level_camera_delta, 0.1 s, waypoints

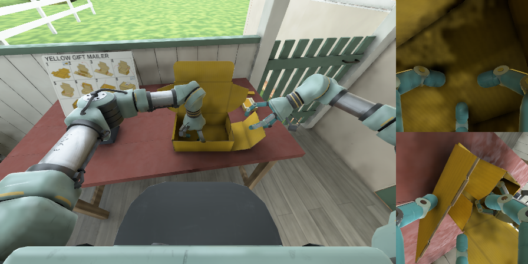R 235 410 412, -72 70 0, -70 -72 0, 72, tips 0 -45 147, 38 22 146, -38 22 146. L -12 510 416, 3 100 1, -100 3 0, 47, tips 0 30 132, 28 -16 133, -27 -16 133. Base. Head 0 49. Camera 512, 0 75 66, 100 0 0

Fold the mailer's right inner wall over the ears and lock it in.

R440450500501499500499t500502500i499500500m500499500 L499507500500501501508t500502502i505493504m500499500 B500500500 E500495
